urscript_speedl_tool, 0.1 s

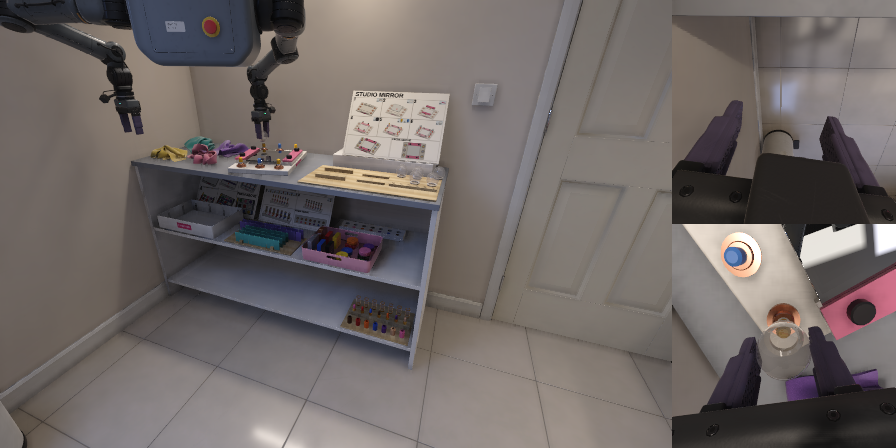R -370 317 1681, 0 100 0, -48 0 -88, 46. L -850 248 1394, 0 100 0, 86 0 -52, 76. Base. Camera 1239, 0 44 90, 100 -1 0

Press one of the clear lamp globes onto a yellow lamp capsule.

speedl(in_tool([0.000, 0.000, 0.000, 0.00, 0.00, 0.00]), a=5) # right
rq_move(157) # right
speedl(in_tool([0.000, 0.000, 0.000, 0.00, 0.00, 0.00]), a=5) # left
rq_move(48) # left
set_base([0.000, 0.000, 0.00])
